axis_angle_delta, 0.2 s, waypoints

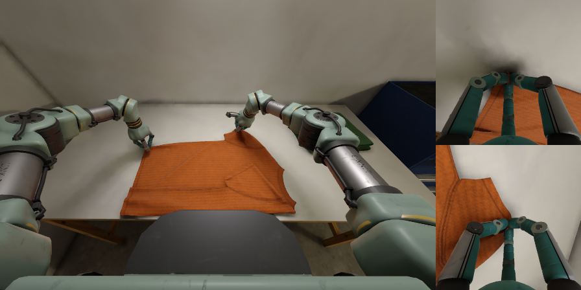R 729 -114 836, 34 20 -92, 83 -52 20, 2, tips 0 -9 144, 8 4 144, -8 5 144. L 603 361 818, 0 0 -100, 87 -50 0, 2, tips 0 10 143, 7 -3 143, -7 -4 143. Base. Head 0 48. Camera 107 1 1391, 67 0 -75, 0 -100 0

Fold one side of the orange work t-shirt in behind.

right position: -0.7 0.0 2.2; rotation: -0.13 0.99 -0.01 0.6; gripper: 1.2; thumb: 0.0 1.7 -1.0; index: -2.3 -1.2 -1.7; middle: 2.3 -1.4 -1.8
left position: -0.4 0.0 0.9; gripper: 0.9; thumb: 0.0 -1.6 -1.0; index: -2.2 1.1 -1.6; middle: 2.2 1.3 -1.7
base: 0.0 0.0 0.0
head: -0.1 0.0
